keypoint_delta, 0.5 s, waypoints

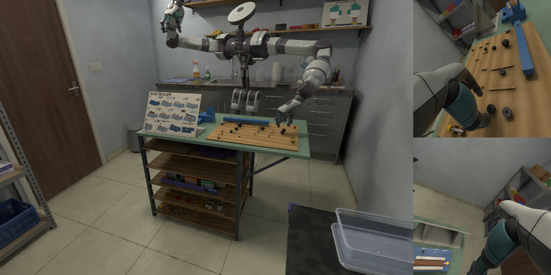R -244 -99 1715, 0 100 0, -63 0 -78, 119, tips 21 -14 152, 30 130 154, 6 130 155. L 482 497 1269, 1 100 0, 99 -1 13, 28, tips 21 -24 153, 22 -92 155, 9 -54 93. Base. Camera 1395, -2 41 91, 100 4 0

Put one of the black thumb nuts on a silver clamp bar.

Rt500500500 L498542502488500498512499501t500493500i501510500m500500500
